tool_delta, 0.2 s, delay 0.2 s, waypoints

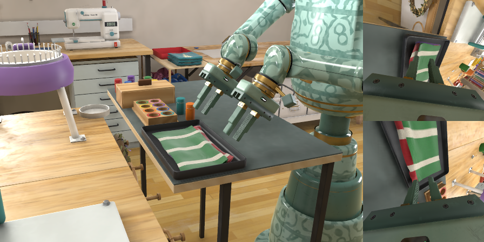R 61 346 1024, -55 80 -22, -75 -60 -29, 24. L 130 347 836, -55 81 -22, -76 -59 -28, 24. Base. Camera 427, 0 35 94, 100 -1 0

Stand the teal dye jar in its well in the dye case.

R501500498500500504500 L501498494 B500500500
